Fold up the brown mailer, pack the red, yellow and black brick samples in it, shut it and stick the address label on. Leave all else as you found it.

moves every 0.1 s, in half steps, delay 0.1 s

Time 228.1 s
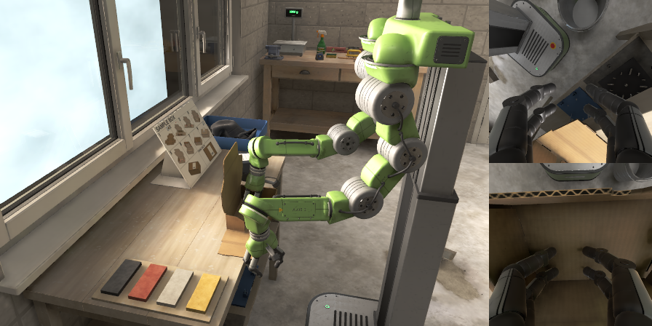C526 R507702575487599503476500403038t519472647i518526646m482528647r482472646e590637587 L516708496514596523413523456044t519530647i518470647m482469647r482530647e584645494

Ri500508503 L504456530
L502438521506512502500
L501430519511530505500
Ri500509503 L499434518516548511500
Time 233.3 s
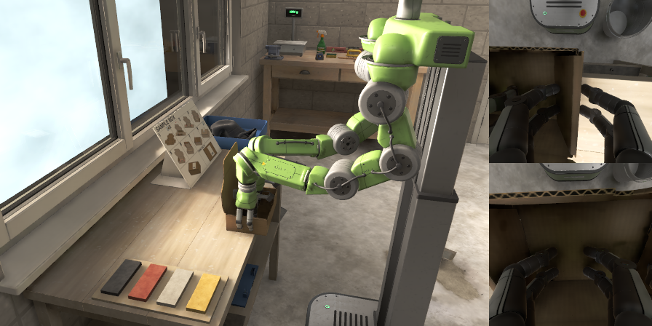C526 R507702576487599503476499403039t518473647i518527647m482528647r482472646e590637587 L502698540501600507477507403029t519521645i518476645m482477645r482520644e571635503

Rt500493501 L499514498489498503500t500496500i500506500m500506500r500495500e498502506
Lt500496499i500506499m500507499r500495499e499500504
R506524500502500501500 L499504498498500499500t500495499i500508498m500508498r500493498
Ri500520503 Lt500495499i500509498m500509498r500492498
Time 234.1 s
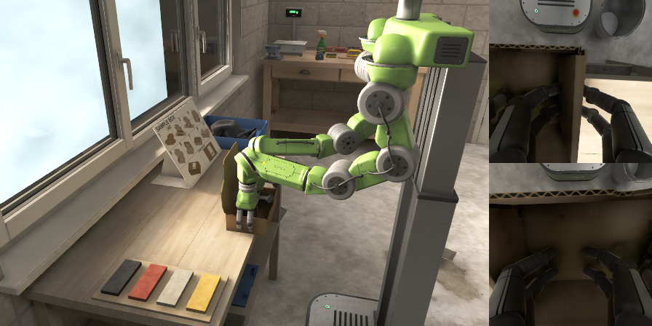C526 R507702576487599502476499403049t518468647i518534648m482528647r482472646e590637587 L502700540499600500478500403021t519517645i518480645m482480645r482517645e571635504

Rt501505499i500498499 Lt500495498r500492497
Ri500494499 L502502499i500508498
Rt500503499i500491498
R504506501i500488498
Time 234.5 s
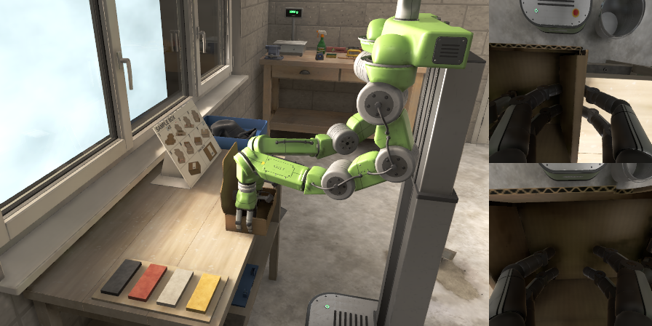C526 R506702575486599501476498403056t519470647i518542648m482528647r482472646e590637587 L502700540499600500478500403021t519517645i518480645m482480645r482517645e570635504

R508516502504500499500i500487499 L503504497
R512526501506502500500t500504499i500497499m500496499r500504499 L505506497501500498500
R514528502t500507499i500494499m500491498r500509498
R513528504t500511497i500489498m500486496r500514496
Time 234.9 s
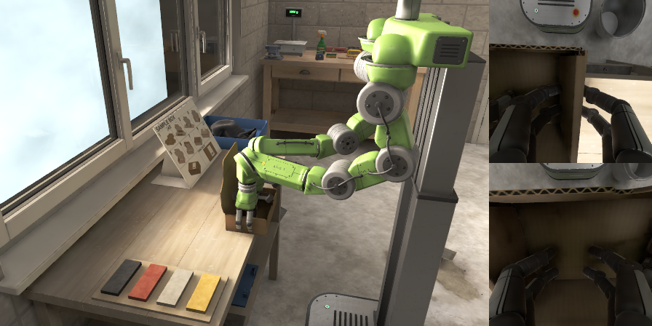C526 R506702575486599503476499403048t518471646i518535646m482527646r482473646e591637587 L502700540499600501478500403021t518517645i518480645m482480645r482517645e571635504

Rt500511498m500489497r500511497
Ri500487499
Rt500501500i500492500m500503501r500497501 L505506497498500499500t500492497i500513495m500514495r500487495
Rt500497501i500494501m500506502r500493502 L505504497496500501500t500482492i500528487m500528487r500473487
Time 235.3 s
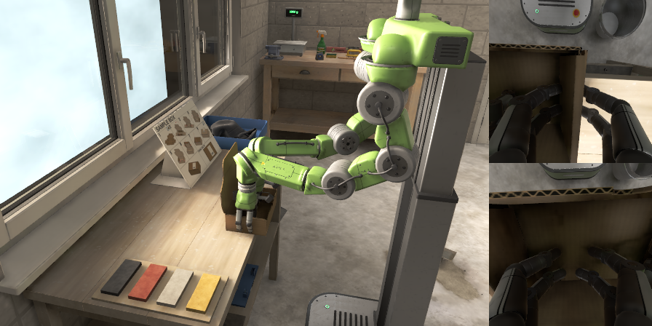C526 R506702575486599503475499403039t518479644i518534644m482515643r482485643e591637587 L502701540500600501478501403021t518517645i518480645m482480645r482517645e570635504

Rt500496502i500496502m500508503r500492503 L504502499494500500500t500481491i500529486m500529486r500472486
Rt500495502i500498502m500506502r500494502 L502500499498500499500t500481491m500529486r500472486
Ri500499502m500505501r500495501 L502494501505500497500t500483491i500522489m500522489r500473485
Rt501496502i500501502 L502490501509500498500t500481490i500520490m500521490r500471484
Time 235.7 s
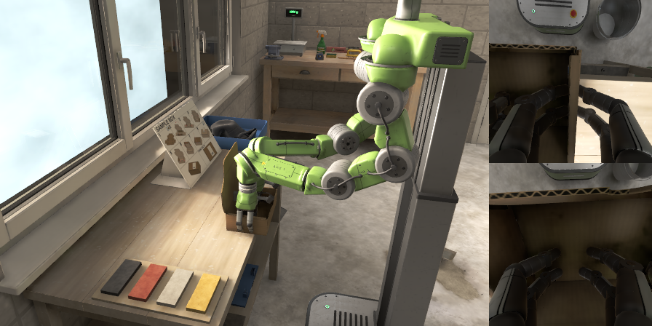C526 R506702575486599503476500403037t518478644i518532644m482522646r482478646e591637587 L502701539499600498478498402004t518511643i518491641m482491641r482511643e571636504

Rm500503500r500497500 L499490502509500498500t500480490i500522489m500522489r500470483
Rt501495502i500502502 L499490502i500524488m500524488
Lt500480489i500526485m500527485r500470481
Li500528484m500528484r500469480
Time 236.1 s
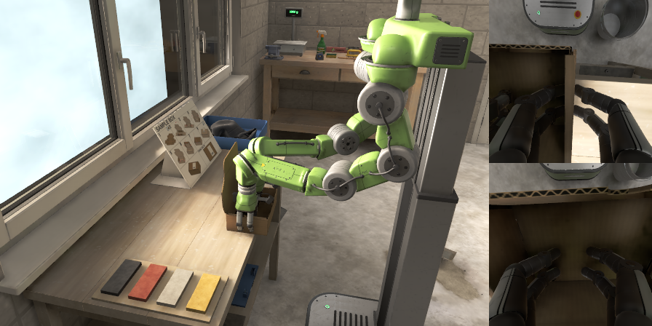C526 R506702575486599503476500403037t518478645i518532644m482525646r482475646e591637587 L502701538501600503478503402003t518509643i518490643m482490643r482509643e571636503

Rr500499501 Lt500479488i500529483m500529483r500468479
Rm500501501 Lt500478487i500529482m500530482
L501494504495502503500t500483491i500522488m500523488r500474485
Rm500501500 L500498506489502503500t500488494i500516492m500517492r500480489
L500502506487500502500t500491496i500512495m500512495r500484492
Ri500503502 L501504504484500504500t500493497i500508497m500509497r500486494
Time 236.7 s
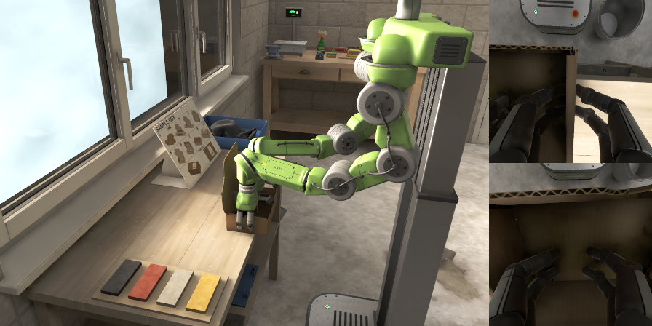C526 R506702575486599503476500403037t518478645i518531644m482527647r482473647e591637587 L502701539500600499477499403003t518510644i518490643m482490643r482510643e571635504

L501508504484500504500t500494497i500506498m500506498r500488495
L501510504485500502500t500495498i500504499m500504499r500490496
L499510504491500502500i500503499m500503499
L499510502t500495498i500502499m500502499r500491496
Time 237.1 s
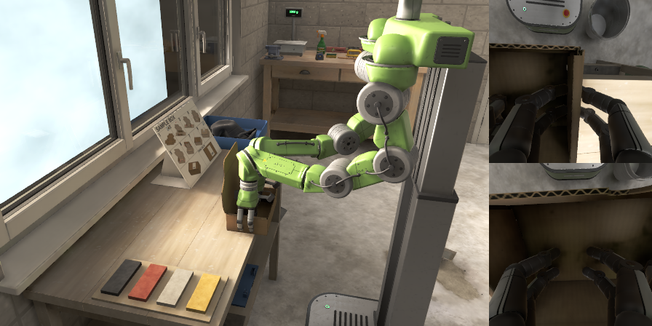C526 R507702575486599503476500403038t518478645i518532644m482527646r482473647e591637587 L502701539497599488478488403005t518511644i518490643m482490643r482511644e569635506

Lt500496498i500502500m500502500
Li500502500
Lt500497499i500502500r500492497
R509516505 Lr500493497
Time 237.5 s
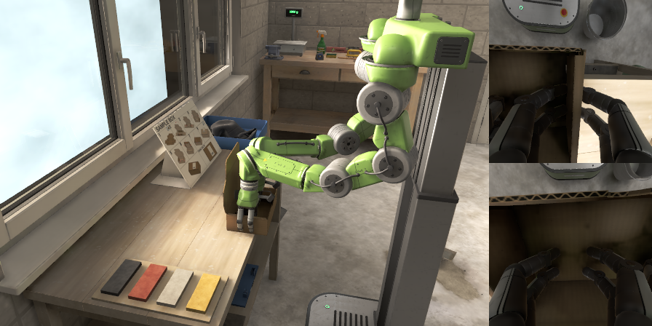C526 R507702575486599503476500403038t518478645i518532644m482527646r482473647e591637587 L502701539496599487478486403006t518510644i518488644m482488644r482510643e569635507

R512472503 L499502502509500496500r500493498
R513422504t500495502 L498496499516500494500
R507386512499498502500t500494501i500503501m500504501r500496500 L497490497518500495500r500494498
R508390529500496500500t500489500i500506500m500511500r500489500 L492488498516502496500t500498499m500504498
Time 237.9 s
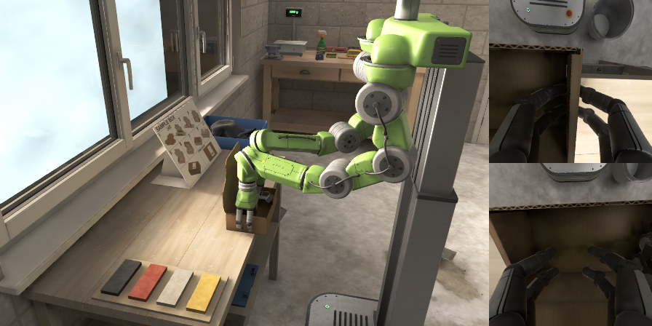C526 R508692576486599504476500403046t519473647i518535646m482527646r482473647e592635587 L501701539499600494478494403006t518510644i518488644m482487645r482509643e570635506

R506414560500490500500t500485500i500508500m500515500r500485500 L478490504511502499500m500505498
R501438590498486499500m500513500r500487500 L464496510
R498454608498484499500 L457498513500502500500r500496498
R497456612498484501500m500503500 L459498511
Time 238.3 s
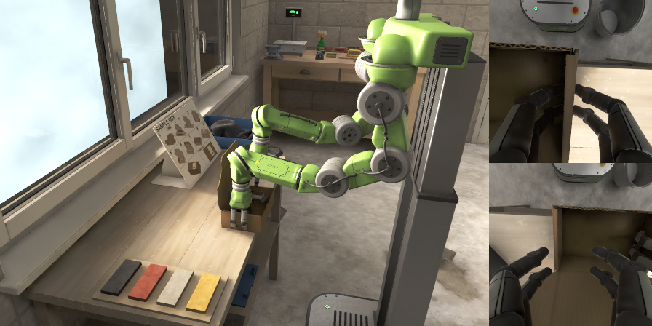C526 R509676590485599501483499401068t519458647i518542646m482541647r482459647e593630590 L496700540500600500477500403007t518510644i518488644m482487645r482509643e566634506

R498456608498484501500 L462498510
R501454606499484502500 L464500508r500496499
R501454606499484502500 L466500509501502502500
R500460600500484500500 L469498508
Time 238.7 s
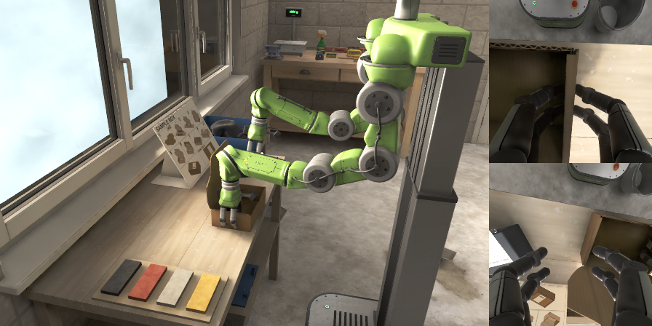C526 R508667613484599497496496400069t519457647i518542646m482543647r482457647e590626595 L487700543500600500476500403007t518510644i518488644m482487645r482509643e558632509

R501476563500490500500 L480498505m500506497
R502490523 L493500502500500500500
L502500499
hold
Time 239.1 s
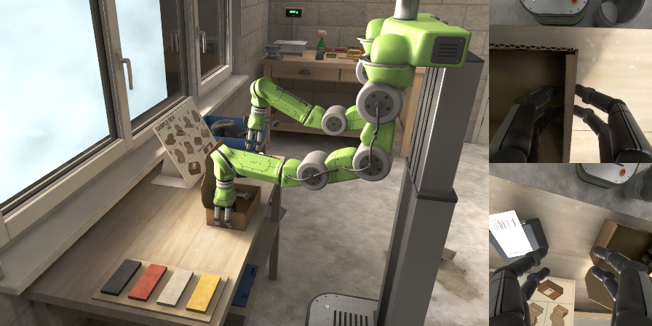C526 R508662624484599495502495400069t519457647i518542646m482543647r482457647e587623601 L484700544500600500475500403007t518510644i518488644m482487644r482509643e554631511

hold
hold
R501500498
hold
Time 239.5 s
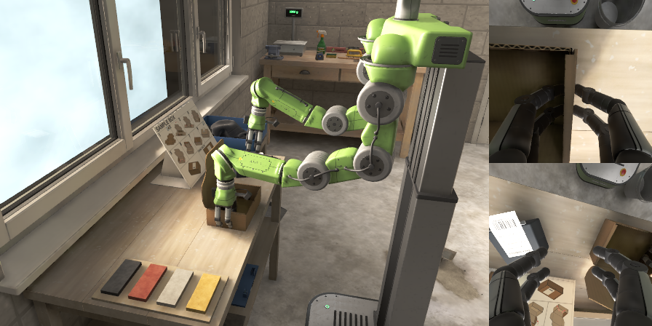C526 R508662624484599496502496400069t519457647i518542646m482543647r482457647e587623600 L484700543500600500475500403007t518510644i518488644m482487644r482509643e554631511

hold
hold
L501500498t500499500i500502499m500503499r500498499
L501502498t500501500i500501500m500501500r500499500
R502498499 Li500499500m500499500r500501500
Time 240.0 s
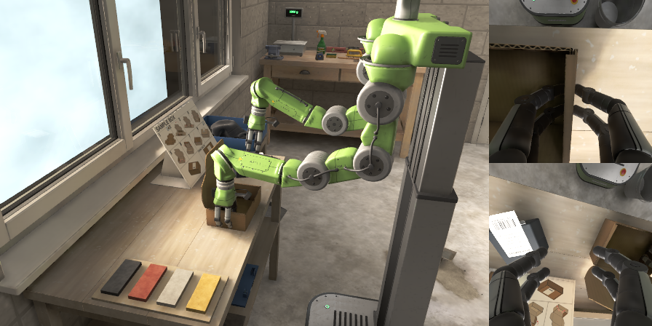C526 R508662624484599496501496400069t519457647i518542646m482543647r482457647e587623600 L484700543500600500475500403007t518510644i518487644m482487645r482509643e554631511

hold
L502490499t500501500i500499500r500501500
L505476497t500502500i500498500m500499500r500501500
L510442493t500509501i500492501m500491501r500510501
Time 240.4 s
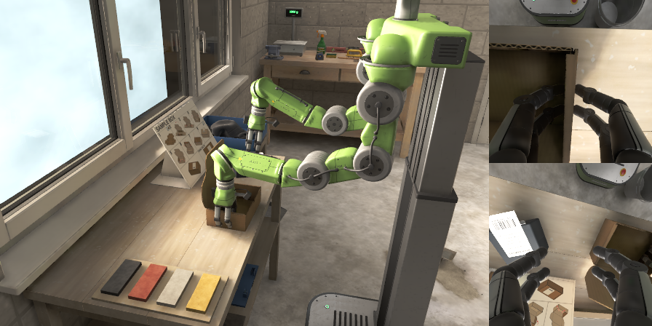C526 R508662624484599496501496400069t519457647i518542646m482543647r482457647e587623600 L484700543500600500475500403009t518512644i518486645m482485645r482510644e554631511

L513416485t500516502i500485501m500484501r500517502
L509416461501500504500t500520502i500480501m500480501r500522502
L504432437502500507500t500521502i500479501m500479501r500523502
L498448414503500511500t500520501i500479501m500480501r500522501
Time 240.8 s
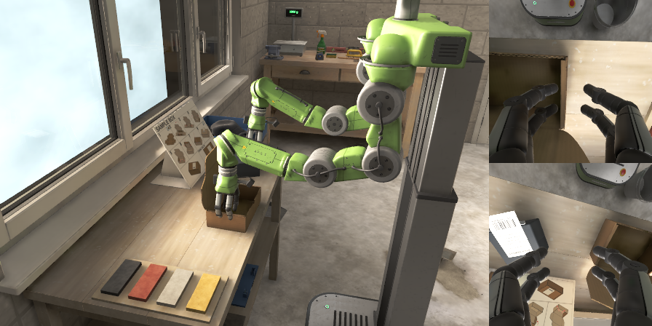C526 R508662624484599496501496400069t519457647i518542646m482543647r482457647e587623600 L485684538497600501475500403044t518530646i518470646m482469646r482528646e557628508

L495458403502500513500t500519500i500480500m500480500r500521500
L494464398502500513500t500518500i500480500m500481500r500520500
L494462398502500513500t500518500i500481500m500481500r500519500
L493462400502500513500t500518500i500481500m500481500r500519500
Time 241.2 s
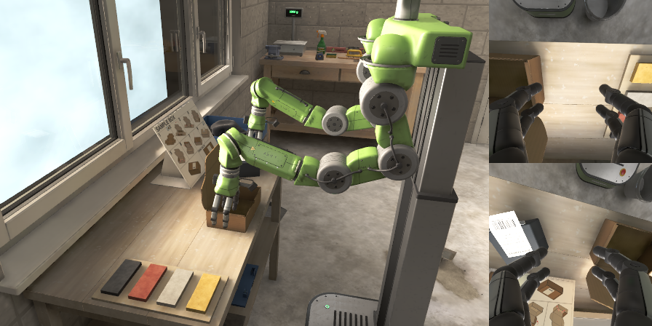C526 R508662623484599496501496400069t519457647i518542646m482543647r482457647e587623600 L484675518487599504475501403093t518555647i518445647m482445647r482554647e565628501

L493464407502500513500t500517500i500484500m500484500r500517500
L498478441502500509500t500510500
Lt500505500
hold
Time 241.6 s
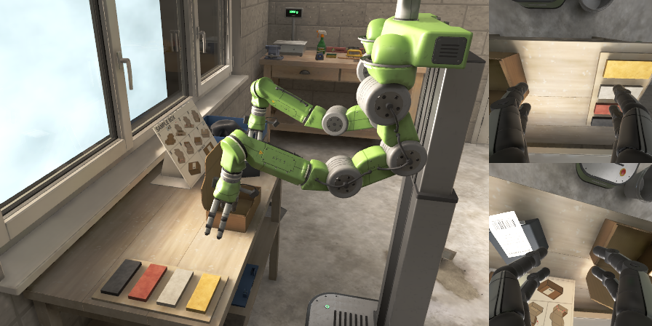C526 R508662623484599496501496400069t519457647i518542646m482543647r482457647e587623600 L482669502480598506475501403126t519574647i518426647m482426647r482574647e569628496

R502500501
hold
L502498499
Lt500501499i500498499m500499499r500501499
Lt500508495i500491495m500491495r500509495
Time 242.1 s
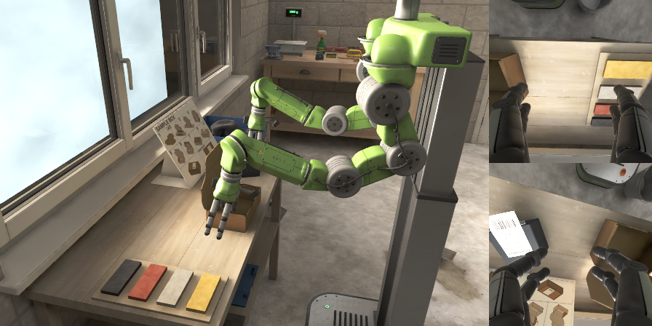C526 R508662624484599496501496400069t519457647i518542646m482543647r482457647e587623600 L482669503480598506475501403126t519575647i518426647m482425647r482574647e569628496

Lt500518488i500481489m500481489r500519489
Lt500523483i500476484m500476484r500524484
Lt500519485i500480486m500480486r500520486
Lt500510491
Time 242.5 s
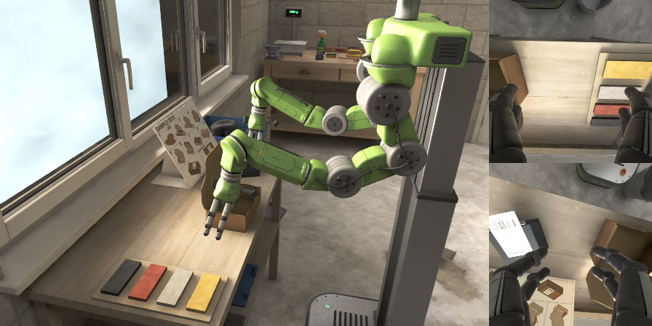C526 R508662624484599496501496400069t519457647i518542646m482543647r482457647e587623600 L482669502480598506475501403126t519591636i518410638m482410638r482590638e569628496

hold
hold
Lr500501499
L496510478498500499500t500494505i500506504m500506504r500494504
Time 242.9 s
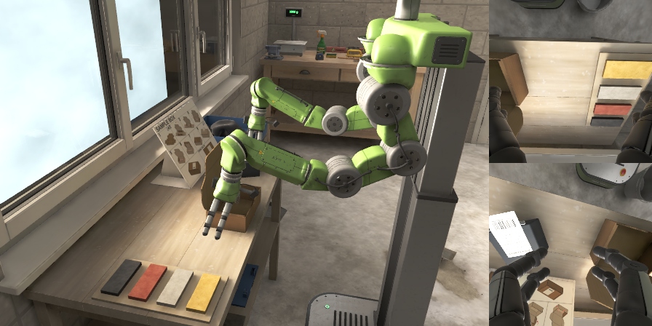C526 R508662624484599496501496400069t519457647i518542646m482543647r482457647e587623600 L482669502480598506475501403126t519601627i518398629m482398629r482602629e569628496

L488528438499500498500t500489509i500512507m500512507r500488507
Re498498499 L482542410500500494500t500489509i500513508m500512507r500487508e471518479
L481546401498500493500i500505502m500505502r500495502
L481548399498498493500t500496503i500504503m500503502r500496503
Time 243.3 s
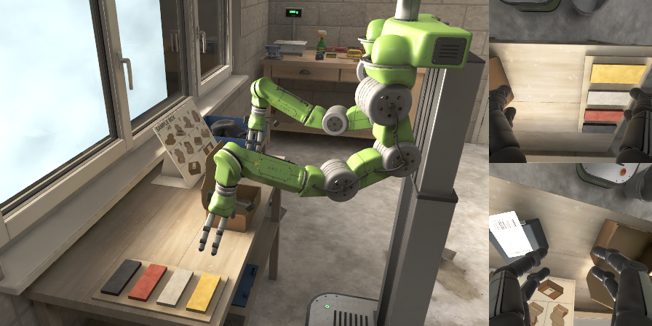C526 R508662624484599496501496400069t519457647i518542646m482543647r482457647e587623600 L479675489483598505474501403126t519591636i518410636m482409636r482590636e566630493

L481546399497498495500t500498501i500504502m500505503r500496502
L481546399495500495500t500493503i500512506m500513507r500488506
L481544399495500495500t500498501i500502501m500502501r500498501
L487534421t500501499i500497499m500498499r500503499
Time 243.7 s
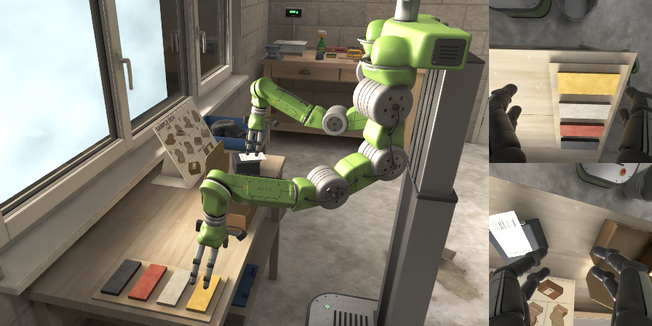C526 R508662623484599496501496400069t519457647i518542646m482543647r482457647e587623600 L475686468489599504475501403126t519585639i518417640m482417640r482583640e557632487

L495516461
Lt500502499i500497499r500503499
hold
L503496503498500499500
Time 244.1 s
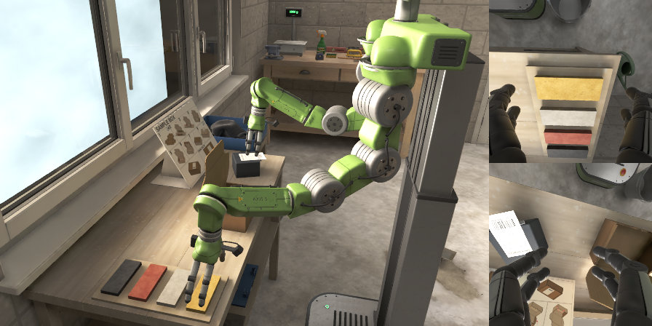C526 R508662623484599496501496400069t519457647i518542646m482543647r482457647e587623600 L473689460489599503475501403126t519588638i518412638m482413638r482588638e553632483

hold
hold
L495526505498500493500t500499501i500501501r500499501
L490550507496500484500t500498501i500502501m500501501r500498501
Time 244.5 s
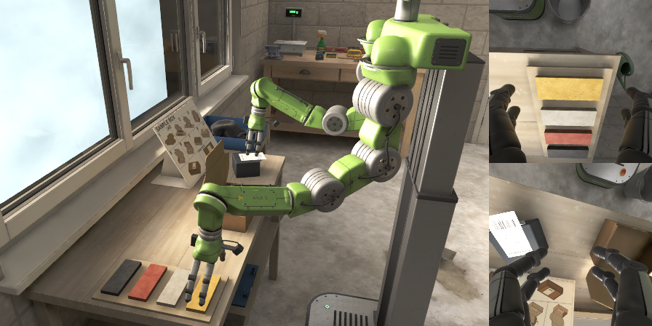C526 R508662623484599496501496400069t519457647i518542646m482543647r482457647e587623600 L473690460490599503475500403126t519588638i518412638m482413638r482588638e553632483

L490552507496500486500t500497502i500507504m500505503r500493504
L492542506496500491500t500499501i500502501m500501501r500498501
L499532504t500498501i500506503m500504502r500494503
L502522501t500501500i500498499m500499500r500502499
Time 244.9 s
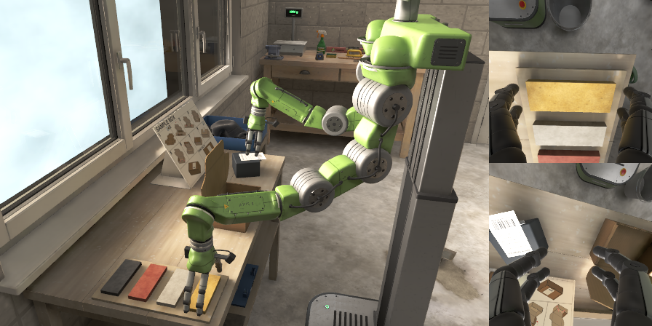C526 R508662623484599496501496400069t519457647i518542646m482543647r482457647e587623600 L471700461500600500475500403126t519585639i518416640m482415640r482584640e546632482

L504510499
Lm500498499
hold
Lt500496503i500503502m500504502r500497502
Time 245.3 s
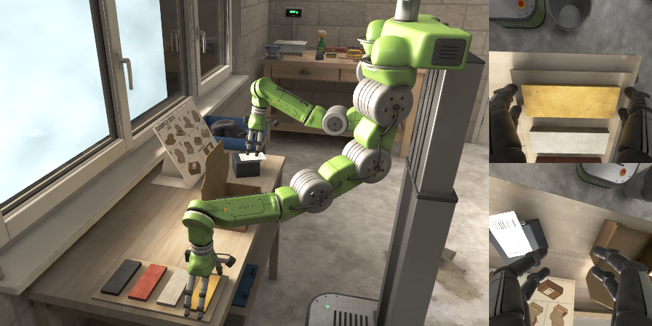C526 R508662623484599496501496400069t519457647i518542646m482543647r482457647e587623600 L472703461500600500475500403126t519586639i518415640m482414640r482586640e546632482

Lt500490506i500509506m500509506r500491506
Lt500486507i500512507m500512507r500488507
L502500501t500488505i500513505m500511505r500487505
Lt500491503m500512503
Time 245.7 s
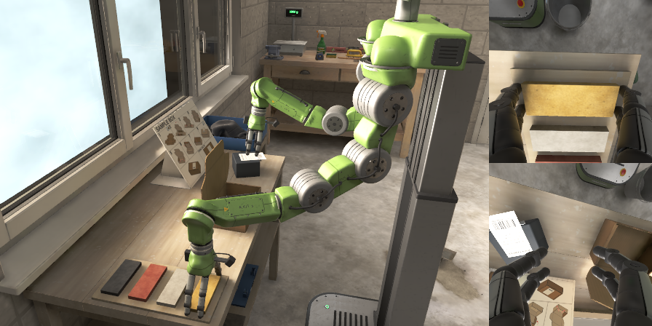C526 R508662623484599496501496400069t519457647i518542646m482543647r482457647e587623600 L471702461500600500475500403126t519579644i518420644m482420644r482580644e546632482

Lt500502498i500506502m500505502r500495502
Lt500496501i500514505m500513505r500486505
Lt500489503i500523507m500522507r500476507
Lt500486505i500526508m500525507r500473508
Li500525507
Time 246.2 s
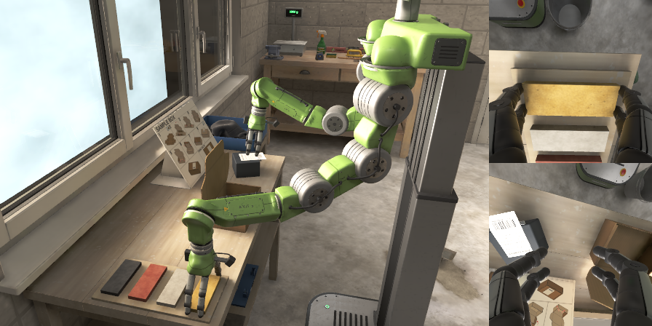C526 R508662624484599496501496400069t519457647i518542646m482543647r482457647e587623600 L471702461500600500475500403126t518576644i518424645m482424645r482577645e545632482

hold
Lr500473507
hold
L504500501
L504480501502500507500
L505458505502500513500
L507448527502500513500
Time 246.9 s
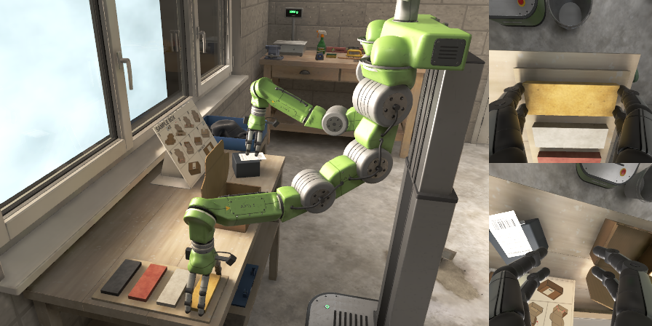C526 R507662623484599496501496400069t519457647i518542646m482543647r482457647e587623600 L471700462497600501475500403126t518576645i518425645m482425645r482576645e547633483

L511452557503502511500
L511462586502502507500
L511472605503502505500
L511476613503502505500
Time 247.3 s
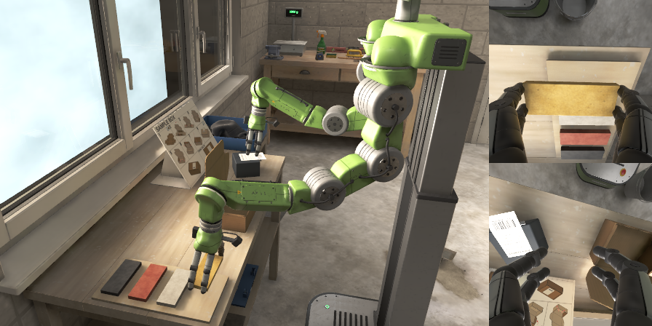C526 R508662623484599496501496400069t519457647i518542646m482543647r482457647e587623600 L473692472490599502474500403126t518576645i518425645m482425645r482576645e555633487

L513476614
L513476614503502503500
L513476614503502505500
L513476614503502505500t500486504i500523506m500522506
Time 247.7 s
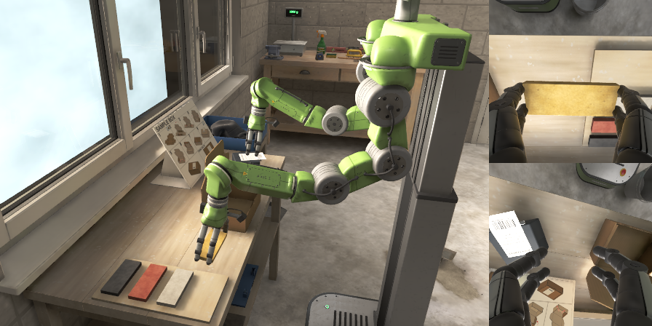C526 R508662623484599496501496400069t519457647i518542646m482543647r482457647e587623600 L475686499486599503473500404126t518576645i518425645m482425645r482576645e560633495

L513478614
L519486614503500503500
L526492613
L530494613
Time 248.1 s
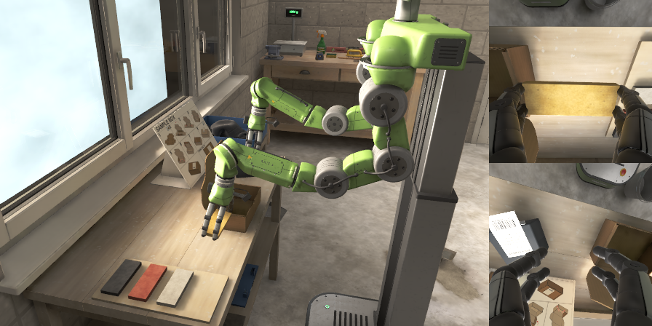C526 R508662624484599496501496400069t519457647i518542646m482543647r482457647e587623600 L479683523483598504473499404126t518576645i518425645m482424645r482576645e563632501

L533496611
L535498610
L535498610
L533498611
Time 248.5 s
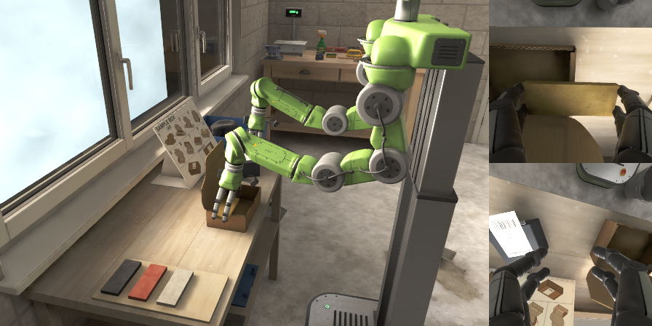C526 R508662624484599496501496400069t519457647i518542646m482543647r482457647e587623600 L485683547483598504473499404126t518576645i518425645m482424645r482576645e564631507

L530502606
L526516584500502494500
L519536557499502489500
L508556529498500485500
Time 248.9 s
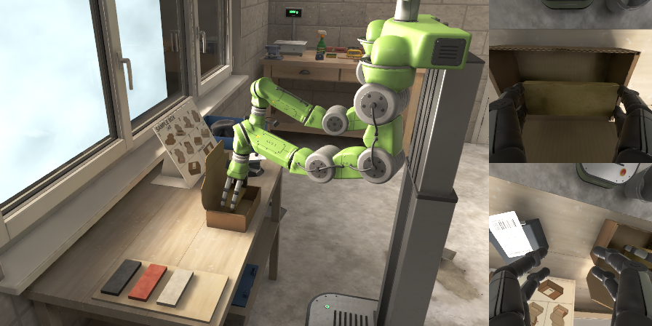C526 R508662624484599496501496400069t519457647i518542646m482543647r482457647e587623600 L491685567486599503472499404126t518576645i518425645m482424645r482576645e561629516

L503568511497500480500
L500562500497500482500
L501552498498500487500
L501536498
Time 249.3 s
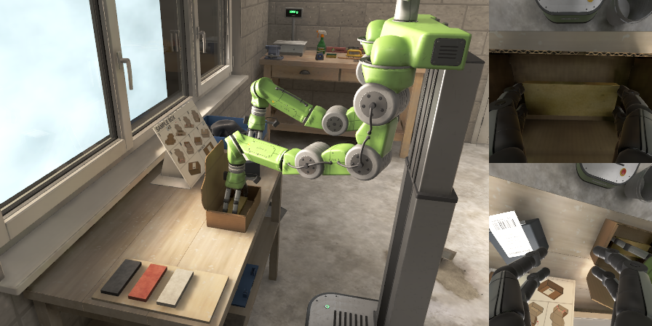C526 R508662624484599496501496400069t519457647i518542646m482543647r482457647e587623600 L492699570498600500473500404126t518576645i518425645m482424645r482576645e554628522

L501524498t500489504i500517505m500516505r500480506
L502512499t500496501i500506502m500505502r500493502
Lt500501500i500499500m500499500r500501500
Lt500501500i500499500m500499500r500501499
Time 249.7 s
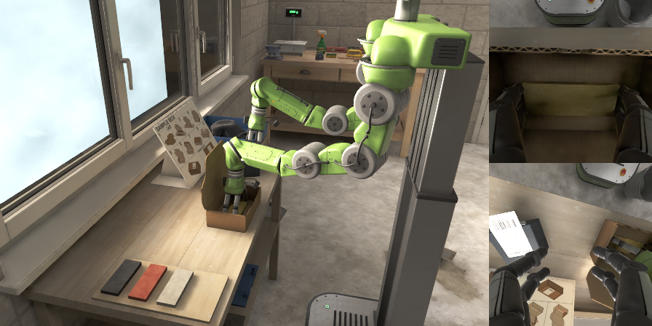C526 R508662624484599496501496400069t519457647i518542646m482543647r482457647e587623600 L492704570500600500473500404126t518577644i518424645m482424645r482577645e552629523

Lt500502500i500499500m500499500r500502499
Lt500502499i500498499m500498499r500502498
Lt500505497i500495497m500495497r500506497
Lt500508494i500491494m500491494r500510493
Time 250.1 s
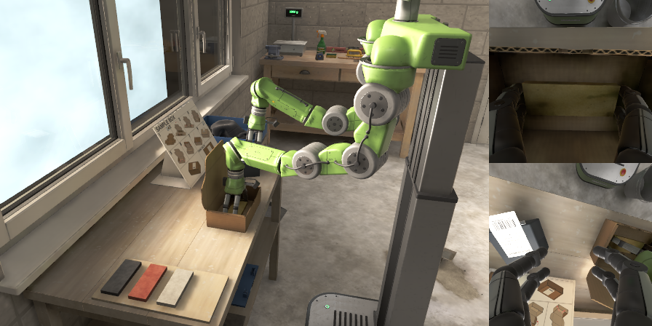C526 R508662624484599496501496400069t519457647i518542646m482543647r482457647e587623600 L492704570500600500473500404126t518579644i518421644m482421644r482580643e552629523

Lr500507495
Lt500502499i500496498m500497498r500502499
Lt500499501i500501500m500501500r500498501
Lt500498502i500502501m500502501r500497502
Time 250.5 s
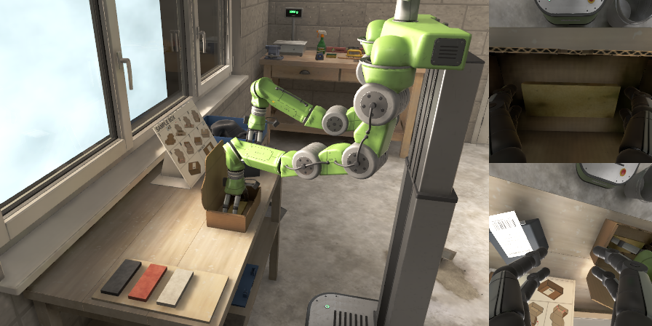C526 R508662624484599496501496400069t519457647i518542646m482543647r482457647e587623600 L492704570500600500473500404126t518587639i518414639m482414639r482587638e552629523

Lt500498501i500502501
Lr500499501
hold
L501490498
L505450497502500507500e515500490
Re496504501 L506408493504500514500t500504498i500496498m500496498r500503498e533498478
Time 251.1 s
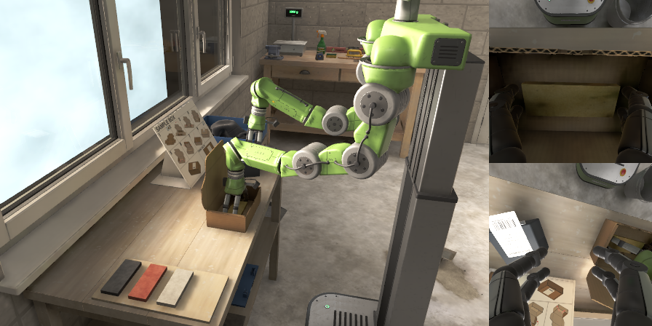C526 R508662624484599496501496400069t519457647i518542646m482543647r482457647e587623600 L492704570500600500473500404126t518584641i518416640m482416640r482584640e552629523

L504400478507500525500t500504497i500496497r500504497
L498416458508500531500m500497498
L486450425505500520500r500502499
L471480398502500507500
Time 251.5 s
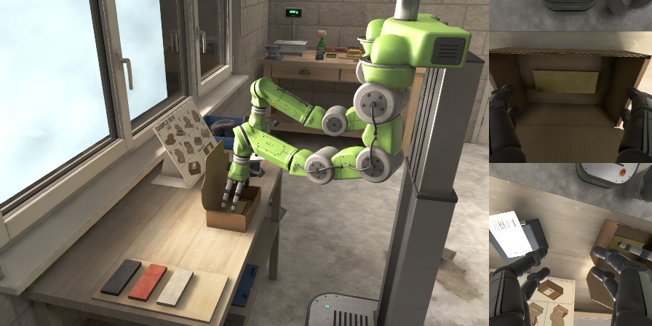C526 R508662624484599496501496400069t519457647i518542646m482543647r482457647e587624600 L491685566483598505473500404126t518587638i518413638m482412638r482587638e563630515

L464498386
L464500386
L466498386
L466498386
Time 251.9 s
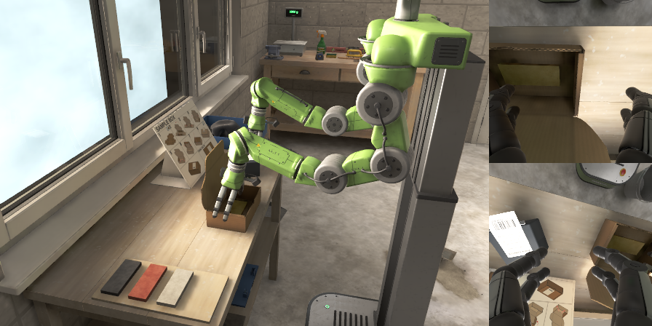C526 R508662624484599496501496400069t519457647i518542646m482543647r482457647e587624600 L484683544480598507472501404126t518588637i518412638m482412638r482588638e566632506

L461498389
L453498395
L441498402
L431500407
